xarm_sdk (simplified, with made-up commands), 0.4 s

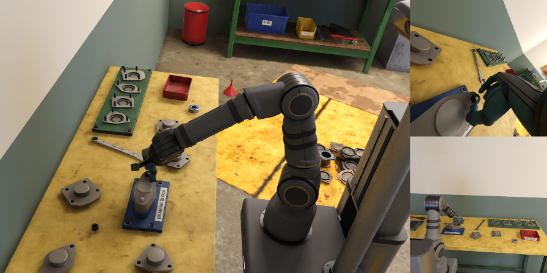R 460 -55 69, 1 -3 -100, 39 -92 3, 16, tips 14 20 90, 14 59 92, 6 37 62. Base. Camera 355 809 836, -4 -81 -58, -99 -3 11
arm.set_servo_cartesian([459.5, -55.3, 69.1, 178.4, 0.1, 22.9])
arm.set_gripper_position(166)
arm.move_thumb(13.9, 19.5, 90.5)
arm.move_index(14.0, 58.9, 91.6)
arm.move_middle(5.7, 36.8, 62.3)
base.move(0.0, 0.0, 0.0)

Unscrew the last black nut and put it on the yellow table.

arm.set_servo_cartesian([459.1, -53.5, 66.3, 177.9, 0.0, -36.2])
arm.set_gripper_position(165)
arm.move_thumb(13.8, 19.6, 90.5)
arm.move_index(14.0, 58.8, 91.6)
arm.move_middle(5.7, 36.8, 62.4)
base.move(0.1, 0.0, 0.0)
